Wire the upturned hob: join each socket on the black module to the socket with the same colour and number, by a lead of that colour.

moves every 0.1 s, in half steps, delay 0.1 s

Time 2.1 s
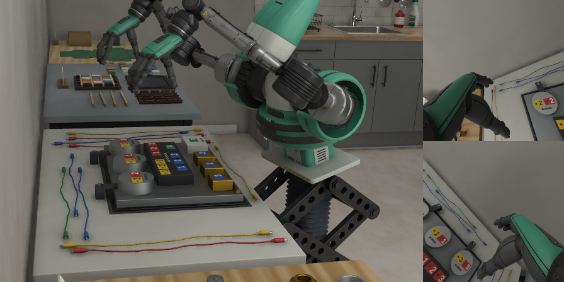C517 R436586740500600500413500452096t515488623i521606624m504606625r487607622l472604602e481587817 L469586648501600500587499549096t515512623i521394624m504394625r487393622l472396602e557575621

hold
R502490501 L502490501e488514501
R504474502499500502500e488498487 L504472502499500502500e470526505
R505458503e486496479 L504460502e464526518
R502460501e491486482 L502460501e466518523
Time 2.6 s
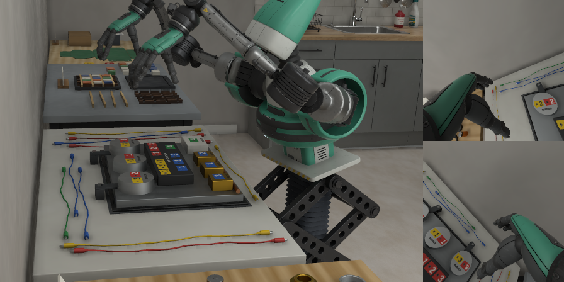C517 R436581741499600500413499451096t515488623i521606624m504606625r487607622l472604602e479587815 L470581648500600500587500549096t515512623i521394624m504394625r487393622l472396602e552579623

R500472500e496482487 L500472500e467520526
R496492498501500498500e493498487 L498492499501500498500e467534526
R495504497e492508489 L495508497e476532517
Le489512508
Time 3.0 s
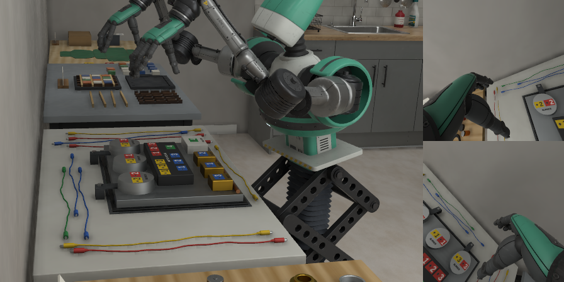C517 R436578741500600500413500452096t515488623i521606624m504606625r487607622l472604602e479585813 L470577648501600501587499549096t515512623i521394624m504394625r487393622l472396602e546584627

hold
R504496502
hold
B501499492
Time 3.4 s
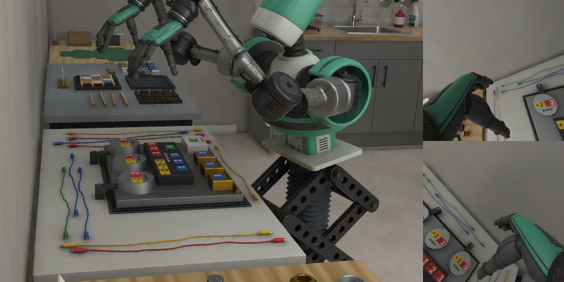C517 R436578741500600500413500452096t515488623i521606624m504606625r487607622l472604602e478585813 L470578648501600501587499549096t515512623i521394624m504394625r487393622l472396602e545584627

B503496476
B506493458
B508491445
L496498507 B508490440
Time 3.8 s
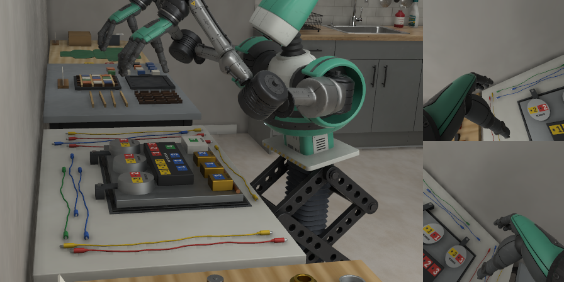C517 R434578757500600500408500461096t515488623i521606624m504606625r487607622l472604602e484585825 L458578662501600501592499539096t515512623i521394624m504394625r487393622l472396602e531584633

B507491442
B506493452
B504495468
B502498486
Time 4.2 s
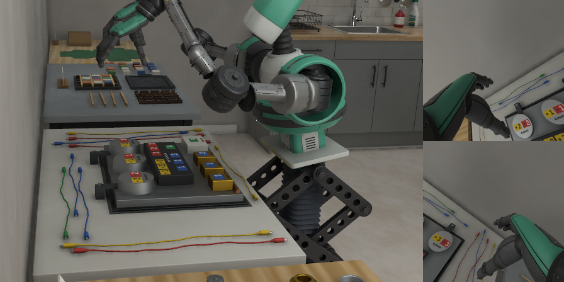C517 R434578781500600499403500475096t515488623i521606624m504606625r487607622l472604602e494585840 L444578683501600500597499525096t515512623i521394624m504394625r487393622l472396602e513584643

hold
hold
hold
hold
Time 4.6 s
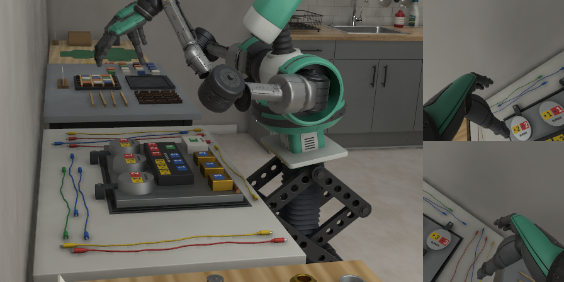C517 R435578780500600500403500475096t515488623i521606624m504606625r487607622l472604602e494585840 L444578682501600500597499525096t515512623i521394624m504394625r487393622l472396602e512584644

hold
hold
hold
hold
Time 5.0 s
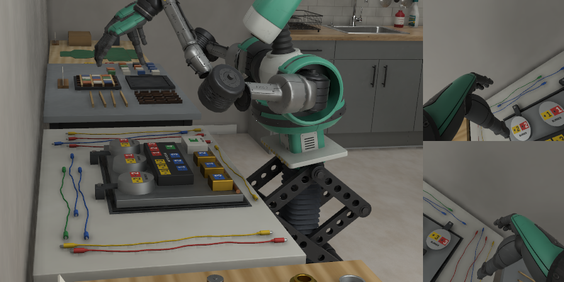C517 R435578781500600500403500475096t515488623i521606624m504606625r487607622l472604602e494585840 L444578683501600500597499525096t515512623i521394624m504394625r487393622l472396602e512584644

Rm500498500
Ri498500500m500481499r500489501l500498501
Ri496500500m500456485r500458494l502476507
Ri495500500m502444462r502436467l506446496
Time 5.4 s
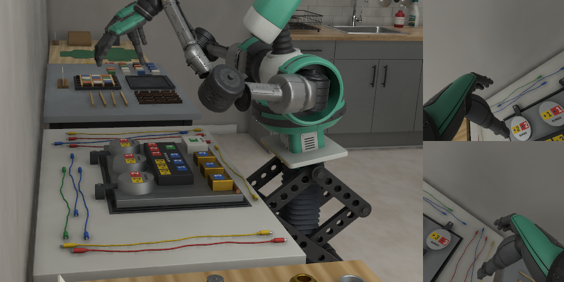C517 R435578781500600500403500475092t515488623i519606624m504586623r487592623l472599605e494585840 L444578683501600500597499525096t515512623i521394624m504394625r487393622l472396602e512584644

Rm502457456r503448447l507438468
Ri498500500m502481468r502475453l504461454
Rm501495486l501488464
Rm500499493r500500493l500500485
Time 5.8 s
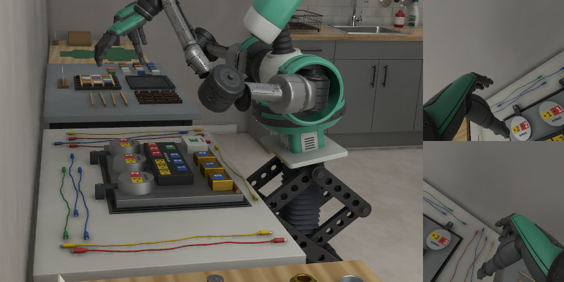C517 R435578781500600500403500475071t515488623i516605624m506544579r490540569l478539566e494585840 L444578683501600500597499525096t515512623i521394624m504394625r487393622l472396602e512584644

Rm500500495r500501497l501500497
Rr500500498l501500498 Lm500502500
Rr500500499l501500498 Li498500500m500519499r500511501l500502501
Li496500500m500544485r500542494l502524507
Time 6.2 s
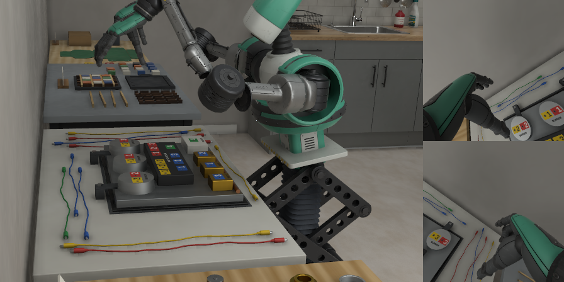C517 R435578781500600500403500475072t515488623i516605624m506544574r490540566l479539562e494585840 L444578683501600500597499525096t515512623i521394624m504399625r488395622l472396602e512584644

Rl500500498 Li495500500m501556462r502564467l506554496
Lm502543456r503553448l507562468
Li498500500m502519468r502525453l504539454
Ll502513465
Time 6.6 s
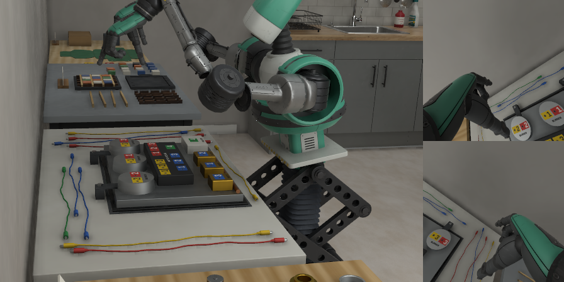C517 R435578781500600500403500475072t515488623i516605624m506544574r490540566l478539560e494585840 L444578683501600500597499525071t515512623i516396624m506456582r490461575l478462578e512584644

Lm501501494l501500485
Li500501500m500500495r500499497l501500493
Rt500506501i499495501 L506494496501506498500t500494501i500506501
Rt500511501i499489501 L514484489504514497500t500489501i500511501e514484480
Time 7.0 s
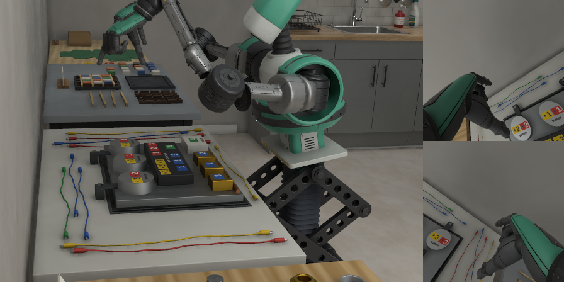C517 R435578781500600500403500475070t515489623i515604624m506544574r490540566l478539560e494585840 L444577683501600501597499524070t515511623i516397624m506456575r490460567l479461560e512584643

Rt500512501i500489501 L533480474506530492500t500488501i499514499e533476456
Rt500511499i500488496 L557482455509546487500t500489499i499514492e552478437
Rt500510494i500487488 L575488441512558481500t500490494i500514485e565480430
Rt500512487i501486483 L584496435510566476500t500488487i501512485e573484432
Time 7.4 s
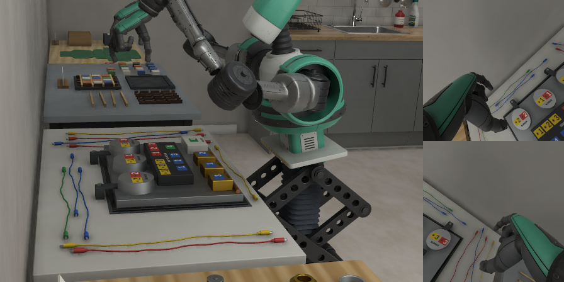C517 R435578781500600500403500475046t515504623i515586621m506544574r490540566l478539560e494585840 L455574675511599505599489493044t515496623i515417618m506456574r490459566l479461559e522580632

Rt500511484i501489487 L590508433506568474500t500489484i501510490e567488442
Rt501510487i502490493 L589518435505568473500t501490487i502510496e562492453
Rt501511493i501490498 L583532439503568472500t501489493i501509499e555494463
Rt501510498i501495500 L575550444498568472500t501490498i501505500e552496468
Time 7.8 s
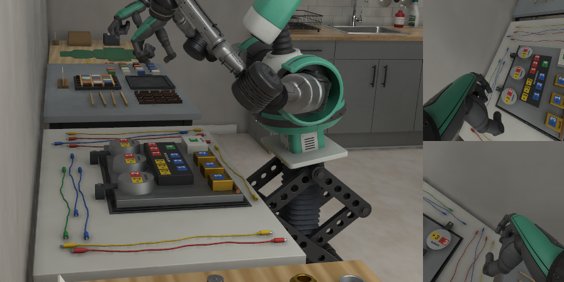C517 R435578781500600500403500475025t516518607i517572608m506544574r490540566l478539560e495585840 L474578661530595498580473447024t516482607i517430608m506456574r490459566l479461559e536578621

Rt501510499i500495500 L560564457495562475500t501490499i500505500e541498476
Rt500502500i500499500 L540570471493552478500t500495498i501507497m500500499r500500499l500500499e525502486
Rt500503498i501492497m500500498r500501498l501500498 L521560486494538486500t500504500i500502500m500501500r500501500l500499500
Rt499495500i500497500m501500500r500501500l501500500 L509544496496524491500t500500501m500500501
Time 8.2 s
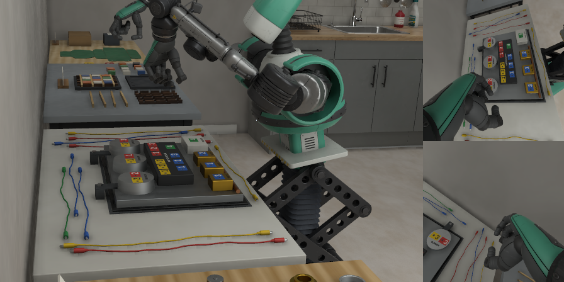C517 R435578781500600500403500475015t517526606i517567607m506544574r490540566l479539560e495585840 L484591654540590481550461423013t517474605i518436606m506457574r490460566l479461559e542578618

Rt500501500m500500501 L504526497498512495500m500500501l500500501
Rt501503500i501497500m500500501l500500501 L501510498
Rt502516495i503487493m500500497r500500498l500500498 L500502500t500496498i501505498m500500499r500499499l501500500
Rt501502500i500501500m499500500r500499500l500500499 Lt501487494i502514493m500500497r500500497l501500497
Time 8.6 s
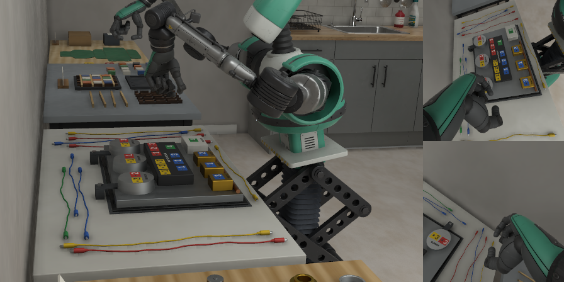C517 R435578781500600500403500475007t517530605i519561606m506544574r490541566l479539560e495585840 L485594654541589478545459420012t517473607i517435607m506457575r490460566l478461560e542580618

Rm500500501l501500500 Lt500499500i500499500m500500499r500499500l501500500
Rr500500501l500500501 Li499495502m500500501r500500501l500500501
Lt500506503
R501500498
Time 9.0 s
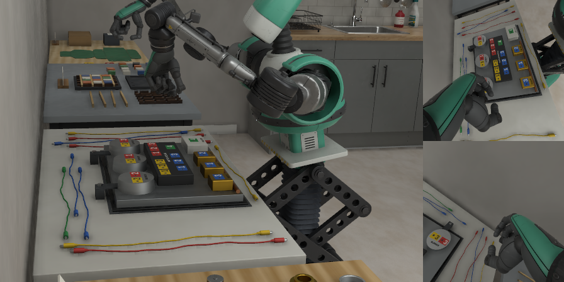C517 R435578781500600500403500475011t518528606i518566607m506543574r490540566l479539559e495585840 L485594654541589478545459420010t517471606i518435607m506457574r490460566l479461560e542580618

R500502491496498500500
R502506483492496498500
R501510476490496497500
R502512470486494497500e503504504
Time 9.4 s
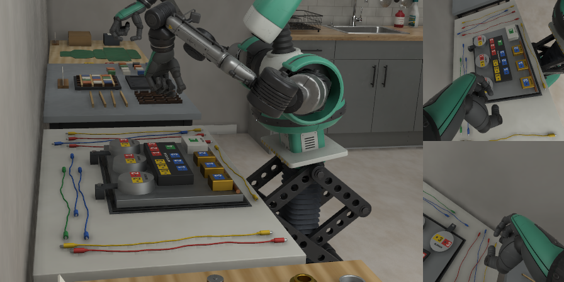C517 R435579777501600495404500473011t518528606i518566607m506543574r490540566l479539560e494586840 L485594654541589478545459420011t517472607i517434608m506457574r490460566l479461560e542580618

R505512460479492496500e509498509
R508514453476492494500e509502509
R510516445471492492500e507506508
R515518440466492487500e507508508
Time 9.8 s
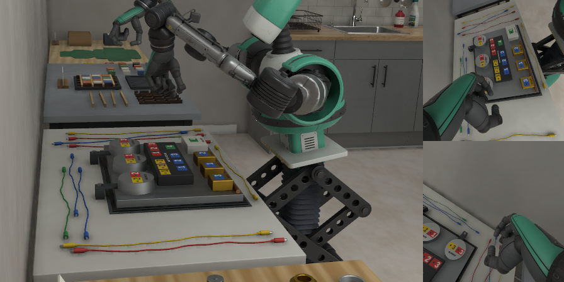C517 R437582767506597478405499468011t518528606i518566607m506543574r490540566l479539560e496586841 L485594654541589478545459420011t517472607i517434608m506457574r490460566l479461560e542580618

R517514435461492485500e509506509
R522510430456494480500e509508509
R526508430452496476500e511506510
R530502432447498471500e515510514
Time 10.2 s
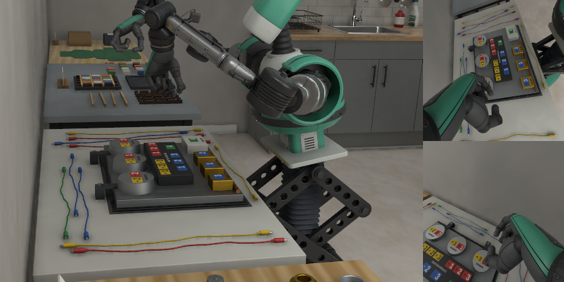C517 R442585751521584451407502463011t518528606i518566607m506543574r490540566l479539560e498588843 L485594654541589478545459420011t517472607i517434608m506457574r490460566l479461560e541580618

R529494434444502465500e515510514
R526486439440506459500e517508515
R518478446437510452500e517512515
R508472457433514446500e519512516
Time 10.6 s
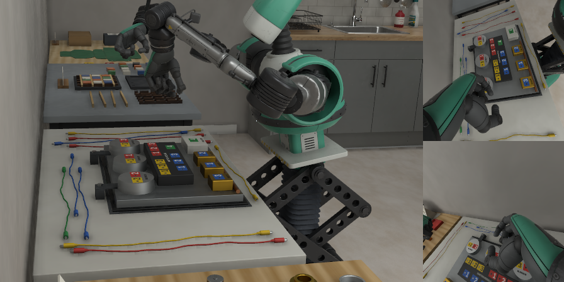C517 R448580737538547421408514464011t518528606i518566607m506543574r490540566l479539560e500590846 L485594654541589478545459420011t517472607i517434608m506457574r490460566l479461560e542580618

R495470470430520440500e518510514
R480470487430526435500e520512514
R460478504431530429500e520510514
R442490522429536424500e521508515
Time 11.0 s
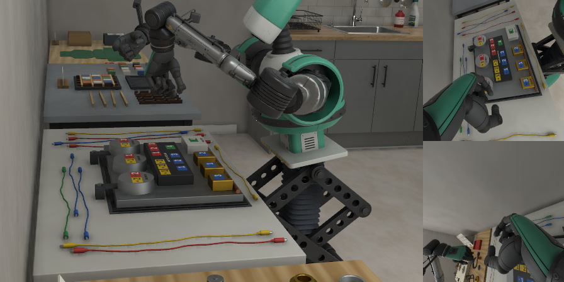C517 R444572733529484406415540467011t518528606i518566607m506543574r490540566l479539560e504592849 L485594654541589478545459420011t517472607i517434608m506457574r490460566l479461560e542580618

R426494539429542424500e521506515
R426476548432542432500
R435436548431542447500
R448406545433542459500
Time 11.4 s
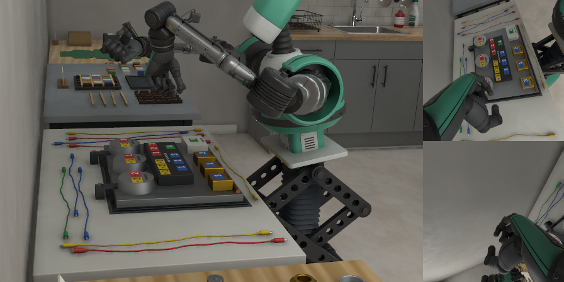C517 R427564743482435426430561463011t518528606i518566607m506543574r490540566l479539560e507592850 L485594654541589478545459420011t517472607i517434608m506457574r490460566l479461560e542580618

R459406546437540461500e482478486
R466424550442540459500e482476486
R474452552448540456500e481474484
R485472551454540454500e485464486
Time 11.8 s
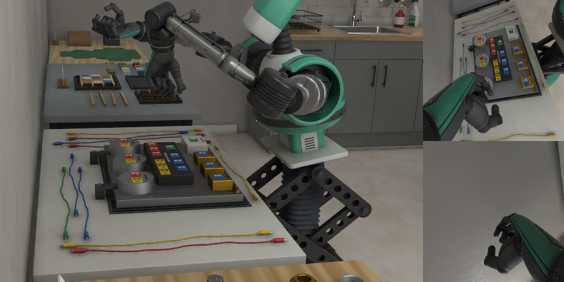C517 R417548755443424468437565457011t518528606i518566607m506543574r490540566l479539560e504587848 L485594654541589478545459420011t517472607i517434608m506457574r490460566l479461560e542580618

R498496548460540451500e487464487
R512512547468540448500e491460487 Le504496497
R518536545471540443500e490462484
R510566546468538435500e490468484
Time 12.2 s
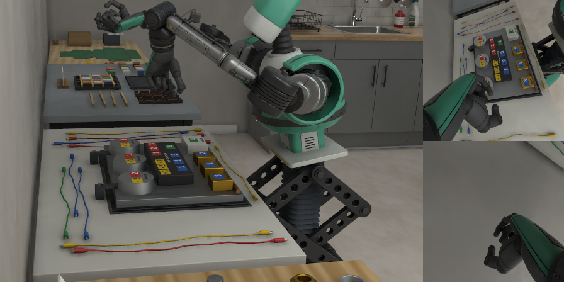C517 R417553767414449507452576456011t518528606i518566607m506543574r490540566l479539560e502579845 L485595654541588478545459420011t517472607i517434608m506457574r490460566l479461560e542580617

R499588542460536428500e490468484
R497602537456534424500e487478482
R510598530457536426500e489480486
R525590522460536428500e490478484
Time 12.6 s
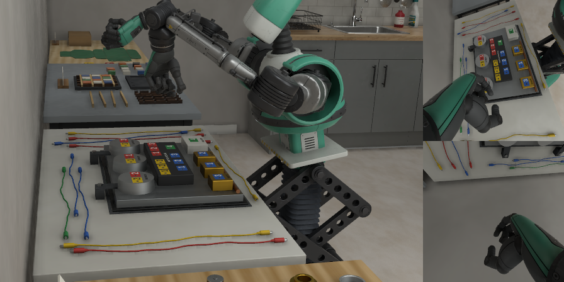C517 R418576777408505538481579442011t518528606i518566607m506543574r490540566l479539560e500574842 L485594654541589478545459420011t517472607i517434608m506457574r490460566l479461560e542579618

R539574515465536433500e490480484
R551562510468536435500e491486487
R558552505473534439500e492484485
R561538499478532442500e494482486
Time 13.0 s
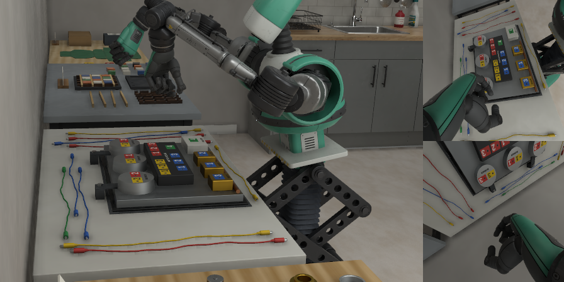C517 R429592780435554553498568427011t518528606i518566607m506543574r490540566l479539560e498571839 L485594654541589478545459420011t517472607i517434608m506457574r490460566l479461560e542579617

R562522498481530445500e494482486
R561510495483528449500e495486488
R557504493486526453500e495488488
R549500491488526458500e495488488
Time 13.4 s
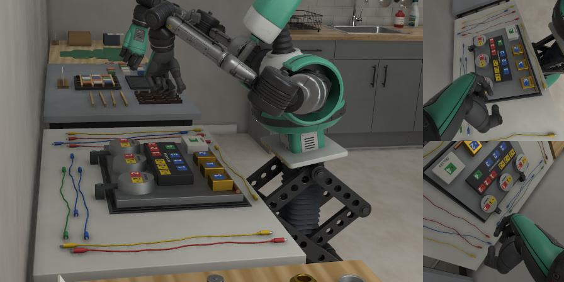C517 R443596779472579555506559419011t518528606i518566607m506543574r490540566l479539560e497567837 L485594654541589478545459420011t517472607i517434608m506457574r490460566l479461560e542579618

R539496489486524461500e494494490
R530494486485524463500e494494490
R521496486485524468500e494496490
R513494487487522473500e495498493
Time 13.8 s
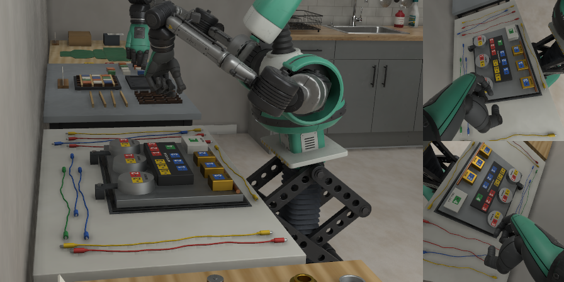C517 R451596776504587549505549413011t518528606i518566607m506543574r490540566l479539560e496566835 L485594654541589478545459420011t517472607i517434608m506457574r490460566l479461560e542579618

R509494487489520478500e496502496
R508494488489516481500e496500496
R506496492492512485500e499498497
R503494495496508491500
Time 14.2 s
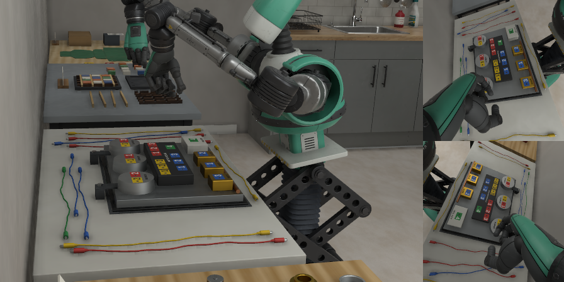C517 R454595774522589541500542409011t518528606i518566607m506543574r490540566l479539560e495566834 L485594654541589478545459420011t517472607i517434608m506457574r490460566l479461560e542579618

R502496496497504496500
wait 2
R500500500500500500500
hold
B499500500
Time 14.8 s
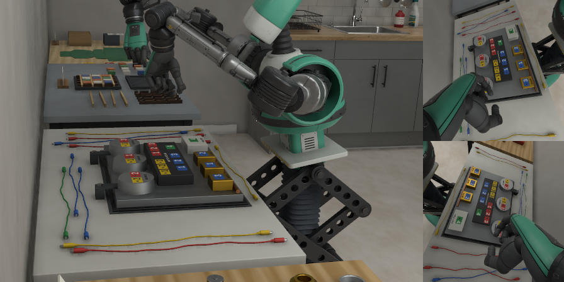C517 R454594773524589539499541409011t518528606i518566607m506543574r490540566l479539560e495566833 L485594654541589478545459420011t517472607i517434608m506457574r490460566l479461560e542579618

B491502500
B477504500
B467505500
B469505500
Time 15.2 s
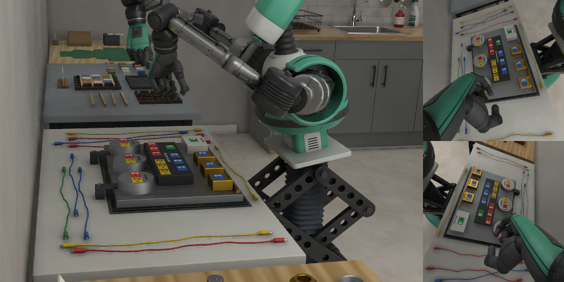C517 R461595773525588539499541409011t518528606i518566607m506543574r490540566l479539560e503566834 L491595654541588478545459420011t517472607i517434608m506457574r490460566l479461560e550579618

R510494503 B481503500
hold
hold
hold
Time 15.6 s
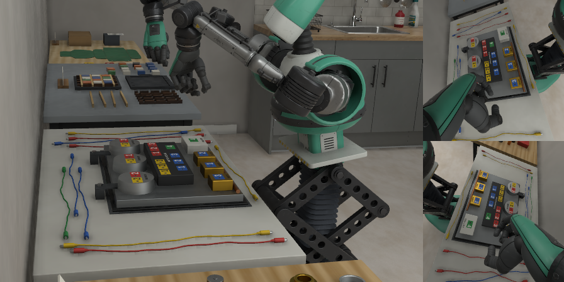C517 R467595774524589539499541409011t518528606i518566607m506543574r490540566l479539560e508566835 L498594655541589478545460420011t517472607i517434608m506457574r490460566l479461560e555579619

hold
hold
hold
hold
